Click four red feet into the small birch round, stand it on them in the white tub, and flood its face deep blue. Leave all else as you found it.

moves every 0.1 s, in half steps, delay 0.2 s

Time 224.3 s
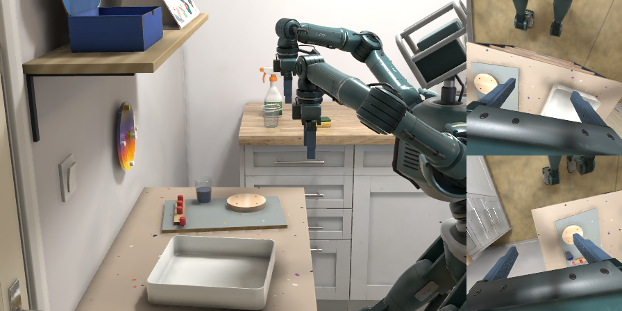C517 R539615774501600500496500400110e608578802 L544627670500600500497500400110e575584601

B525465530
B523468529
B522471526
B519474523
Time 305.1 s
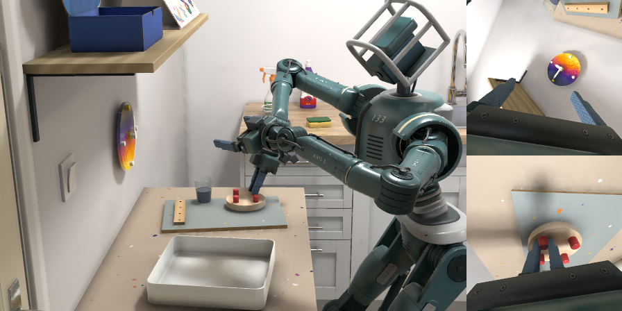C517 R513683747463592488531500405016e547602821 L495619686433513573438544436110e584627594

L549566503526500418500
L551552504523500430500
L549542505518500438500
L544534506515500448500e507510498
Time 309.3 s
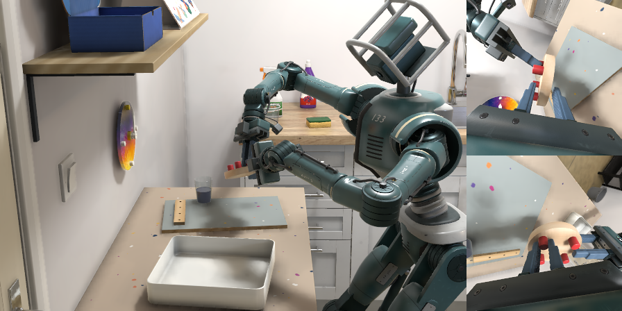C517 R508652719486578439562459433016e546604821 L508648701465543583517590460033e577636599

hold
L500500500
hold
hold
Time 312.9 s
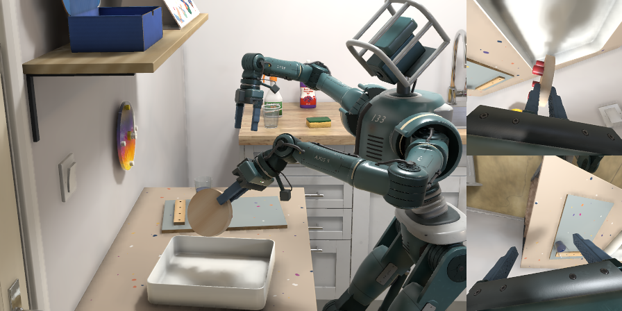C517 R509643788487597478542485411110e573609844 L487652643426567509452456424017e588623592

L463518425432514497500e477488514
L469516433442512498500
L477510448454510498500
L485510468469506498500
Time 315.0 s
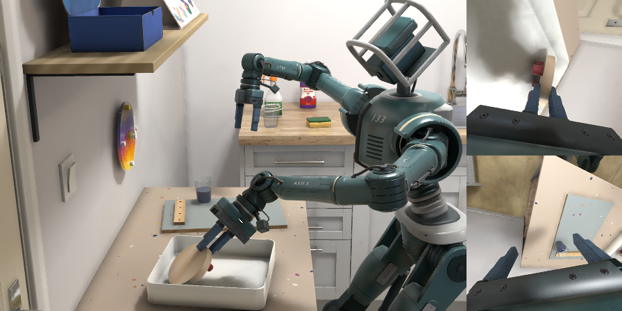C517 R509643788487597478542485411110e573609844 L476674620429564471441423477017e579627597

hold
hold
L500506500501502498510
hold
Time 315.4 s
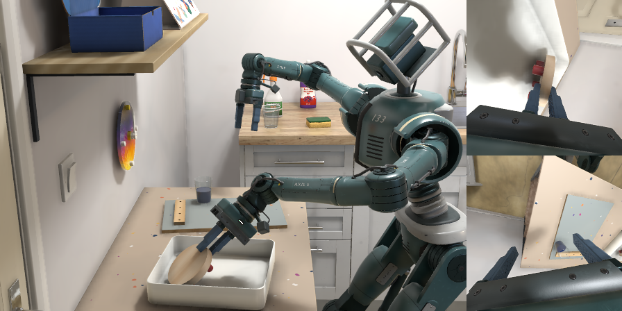C517 R509643788487597478542485411110e573609844 L476674620428563471441422477017e579627597

hold
hold
L500496500500500500540
L502492501500500500540
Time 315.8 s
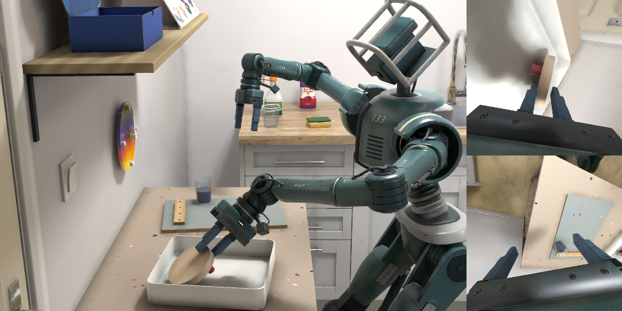C517 R509643788487597478542485411110e573609844 L476675620428564472441423477027e579628597

L506492502500500500540
L508500502500500500540
L510506503500500500540e500496500
L508510502500500500535
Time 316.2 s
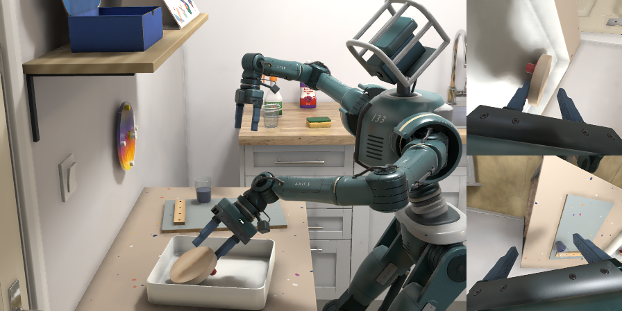C517 R509643788487597478542485411110e573609844 L477674621428564472440423477059e579627596

L506508502
L506510502
L502508501
L500506500
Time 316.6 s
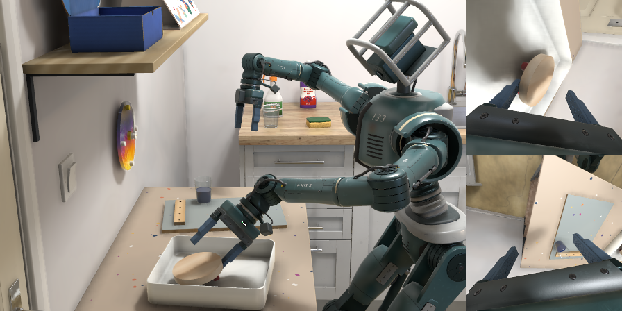C517 R509643788487597478542485411110e573609844 L478676621428564472441423477095e580627596

L499508502
L503512503
L504516501
L504514501
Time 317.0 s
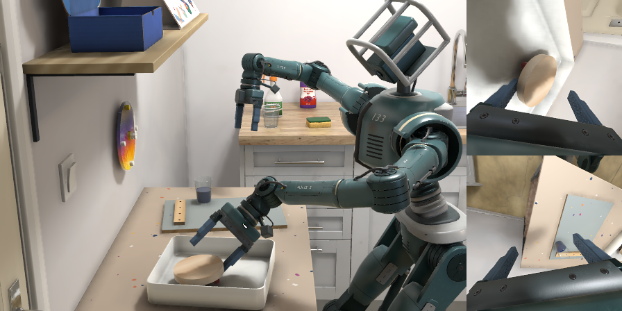C517 R509643788487597478542485411110e573609844 L479678621428564472441423477098e580628596

L504510501
hold
hold
hold
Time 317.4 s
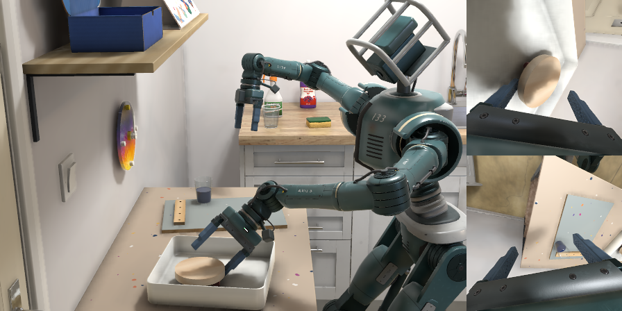C517 R509643788487597478542485411110e573609844 L479680622428564472441423477098e580629596

L504502501
L510500503
L517496506
L522488509
L526476510
L524462510
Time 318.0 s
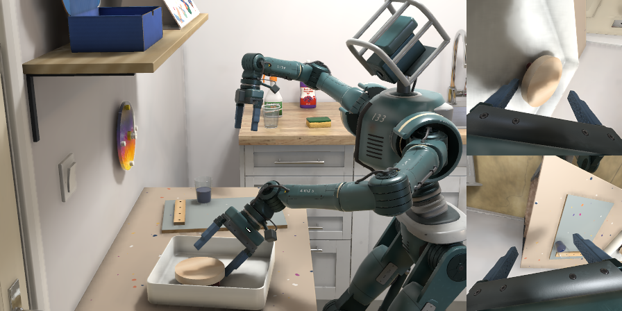C517 R509643788487597478542485411110e573609844 L481680622428564472441423477098e581629595

L518444508
L510434509502498501482
L503442528508498501500e494474504
L500458552515498499500
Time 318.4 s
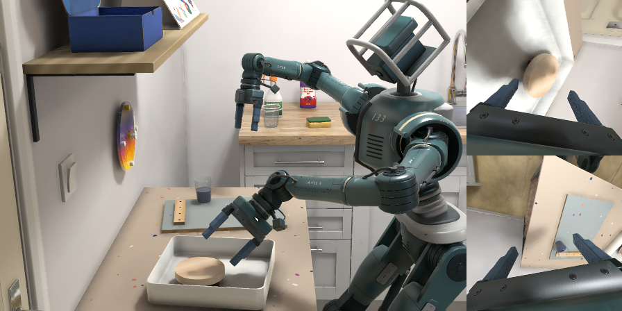C517 R509643788487597478542485411110e573609844 L486673624428564472441423477098e584626593

L497478581521498498500
L495494601528496498500
L494504616532496498500
L496506618534496498500e447504540
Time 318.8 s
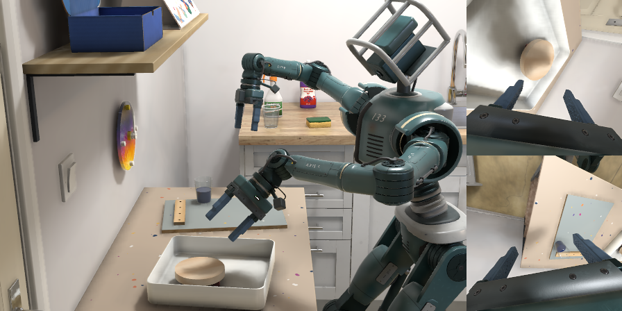C517 R509643788487597478542485411110e573609844 L486663634429566477441426469080e581623595

L495504620534496498500e449504540
L496504618534496498500e451510543
L496504618534496498500e451514547
L496504618534498500500e455514549
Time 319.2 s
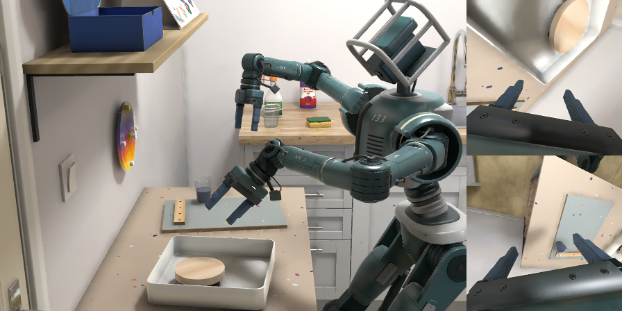C517 R509643788487597478542485411110e573609844 L485664658430571491442436450080e570624604

L496502618534498500500
L496502618532496498500
L496502618532496498500
L494502618534496498500
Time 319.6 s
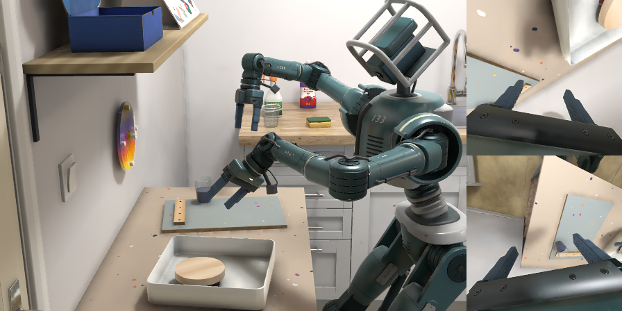C517 R509643788487597478542485411110e573610844 L484665683431572506443450435080e560627614

L494502616534496498500e467524565
L496500616534496500500e470524566
L496500618534498500500e472526573
L496500618534498500500
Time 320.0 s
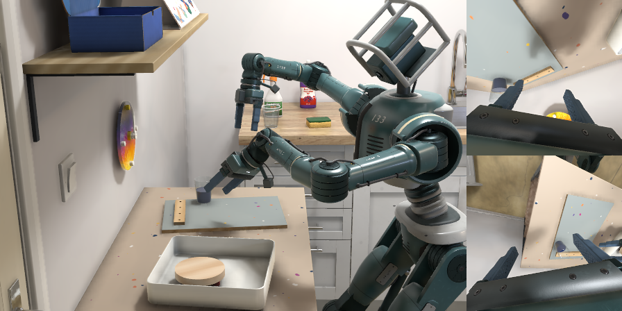C517 R509643788487597478542485411110e573609844 L483665707431570521444468423080e552632627

L494500616532496500500
L496502612532496498500
L496510591526498498500
L498520565519498500500
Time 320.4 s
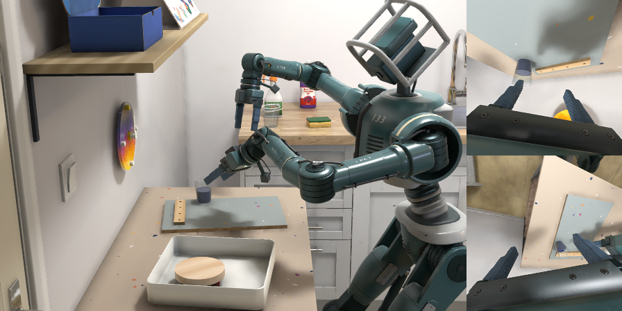C517 R509643788487597478542486411110e573609844 L482665732431563534447487416080e547639643

L498522533510500501500e502518521
L500520513504500501500e502510507
L498512499e501502498
hold
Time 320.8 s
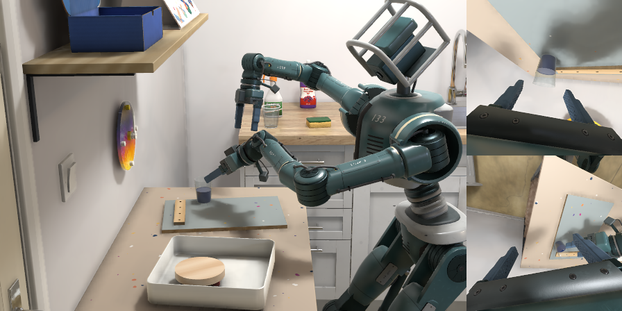C517 R509643788487597478542485411110e573609844 L482669747431559542448500415080e546644653

hold
L500500500
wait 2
L492506504
L485514508
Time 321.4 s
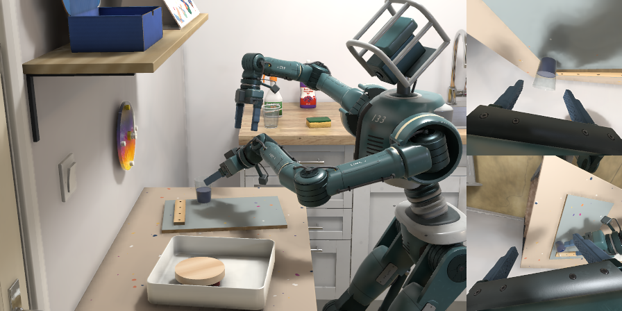C517 R509643788487597478542485411110e573610844 L482670747430558542448500415080e546645653

L475524513
L467530517
L467530519
L469528519502500501497
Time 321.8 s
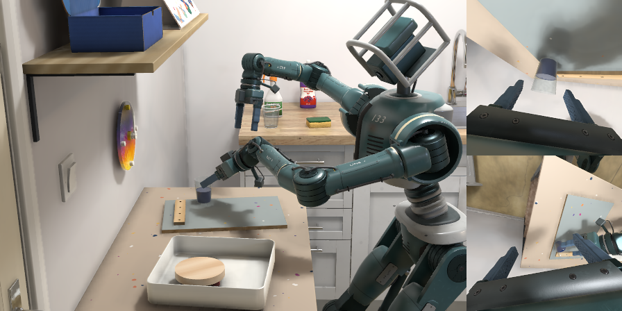C517 R509643788487597478542485411110e573610844 L478674749431558542448500415080e546646656

L471524518
L474520515500500500500
L482516511500500500497
L487512506
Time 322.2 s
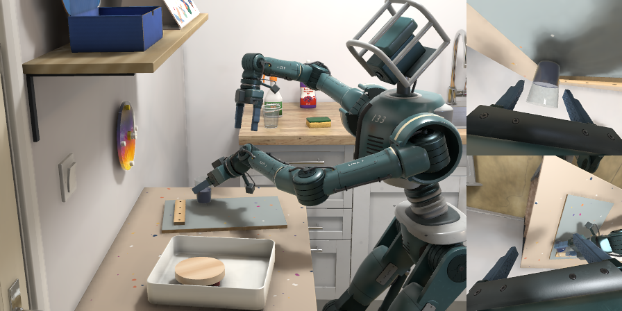C517 R509643788487597478542485411110e573609844 L471679753430558542448500415077e546648663

L493506502500500500497
hold
L500500500500500500497
hold
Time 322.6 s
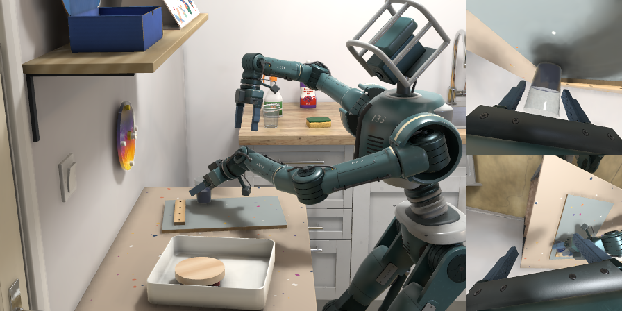C517 R509643788487597478542485411110e573609844 L469681754431558542448500415071e547648666

L500500500500500500497
hold
L500500500500500500497
hold
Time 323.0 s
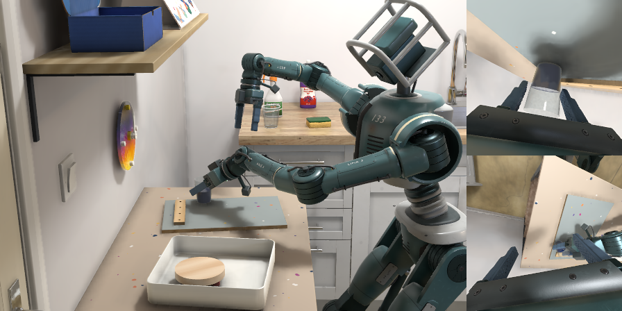C517 R509643788487597478542485411110e573610844 L469681754431558542448500415065e547648666

L500500500500500500497
hold
L500500500500500500497
hold
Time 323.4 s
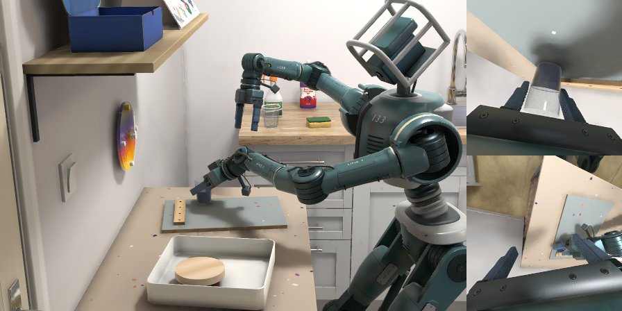C517 R509643788487597478542485411110e573610844 L469681754431558542448500415059e547648666

L500500500500500500497
hold
L500500500500500500497
hold
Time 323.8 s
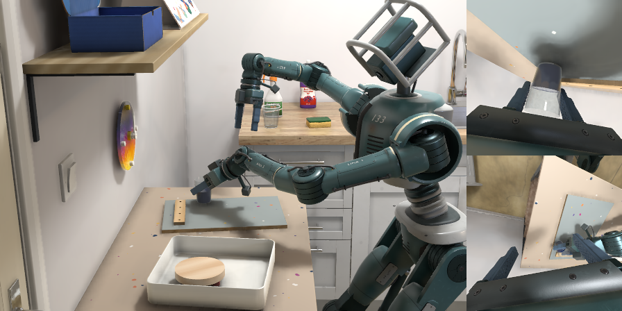C517 R509643788487597478542485411110e573610844 L469681754431558542448500415053e547648666

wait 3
L500492500
L500480500
L500462500
L500448500
L501440492e492466487
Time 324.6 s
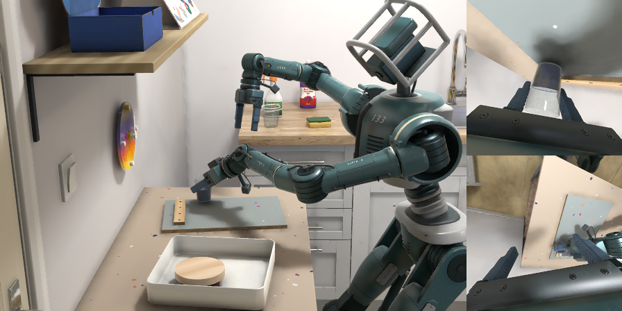C517 R509643788487597478542485411110e573610844 L469679754431558542448500415053e546647666

L501442477498498499500e493466477
L499454451497496501500e495476456
L499470430497494501500e498486441
L498488407497492501500
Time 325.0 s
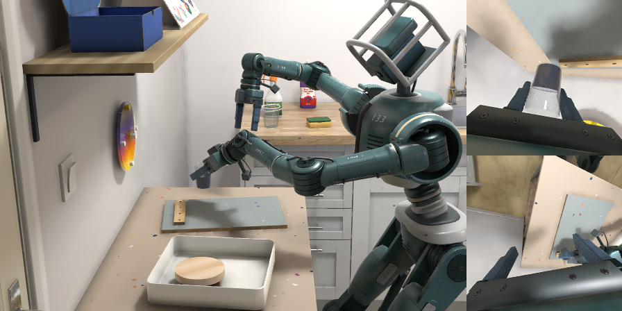C517 R509643788487597478542485411110e573609844 L469667751430558541449500414053e545641663

L500496395497492501500
L498502388497490501500
L499502386496490501500
L500502389496490501500e527496416
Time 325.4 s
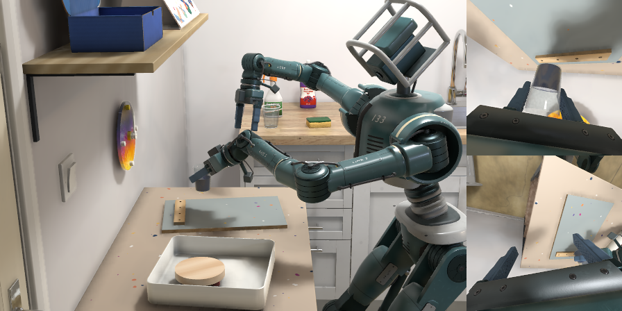C517 R509643788487597478542485411110e573610844 L469665731427558537453497412053e546640648

L500500389497492501500e531494417
L499500391497492501500e533494424
L498502388496490501500e538498426
L500500389496490501500e538494434
